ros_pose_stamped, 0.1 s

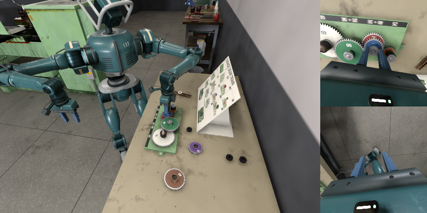R 310 -330 111, 0 0 -100, -52 -85 0, 50. L 441 154 79, 0 0 -100, -69 73 0, 27. Base. Camera 1025 -161 687, -68 32 -66, 44 90 -3
right_pose: {position: {x: 0.3100, y: -0.3299, z: 0.1115}, orientation: {x: -0.963, y: 0.270, z: -0.001, w: 0.000}}
right_gripper: {position: 0.0503}
left_pose: {position: {x: 0.4407, y: 0.1544, z: 0.0786}, orientation: {x: 0.369, y: -0.930, z: 0.000, w: 0.001}}
left_gripper: {position: 0.0270}
base: {forward: 0.0000, left: 0.0000, turn_left: 0.000}

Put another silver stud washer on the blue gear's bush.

right_pose: {position: {x: 0.3101, y: -0.3300, z: 0.1114}, orientation: {x: -0.963, y: 0.270, z: -0.001, w: 0.000}}
left_pose: {position: {x: 0.4407, y: 0.1544, z: 0.0716}, orientation: {x: 0.369, y: -0.930, z: 0.000, w: 0.001}}
left_gripper: {position: 0.0000}
base: {forward: 0.0000, left: 0.0001, turn_left: 0.000}
